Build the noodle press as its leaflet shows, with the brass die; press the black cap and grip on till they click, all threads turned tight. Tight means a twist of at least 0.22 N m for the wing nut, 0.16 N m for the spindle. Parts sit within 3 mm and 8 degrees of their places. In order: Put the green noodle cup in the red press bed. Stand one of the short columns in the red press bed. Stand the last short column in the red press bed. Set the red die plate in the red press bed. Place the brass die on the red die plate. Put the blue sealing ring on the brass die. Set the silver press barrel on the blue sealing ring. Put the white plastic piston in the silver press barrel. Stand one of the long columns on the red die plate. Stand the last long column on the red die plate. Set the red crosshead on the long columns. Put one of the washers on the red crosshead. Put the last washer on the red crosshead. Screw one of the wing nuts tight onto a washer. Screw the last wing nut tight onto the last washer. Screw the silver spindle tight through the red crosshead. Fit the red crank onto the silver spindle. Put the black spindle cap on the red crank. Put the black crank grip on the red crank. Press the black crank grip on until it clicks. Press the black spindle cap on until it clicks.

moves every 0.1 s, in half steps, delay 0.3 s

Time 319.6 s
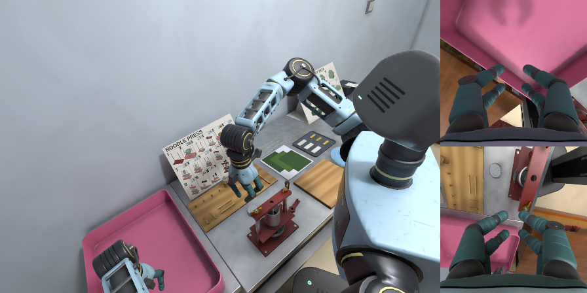C537 R499636362501600499573499432016t518484631i519516631m481516631r481484631e550570418 L422666304500600500524500597028t518522631i519478631m481477631r481523631e480600254

R480514563500478500500
R471544588500470500500i500501500
R461568610500462500500
R458580620500458502500
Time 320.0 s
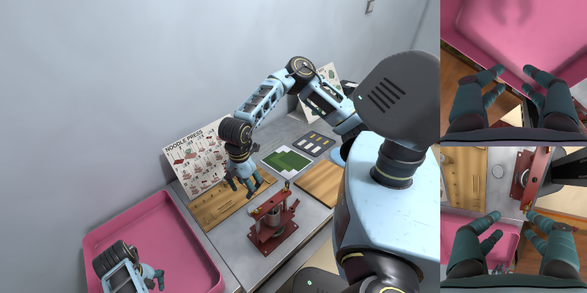C537 R497632365501600499576499435041t518472631i519528631m481528631r481472631e552570420 L422667304500600500524500597028t518522631i519478631m481477631r481523631e480600254

R455586624500456502500
R455588626502456502500
R455588626502456502500
R455588628502456502500
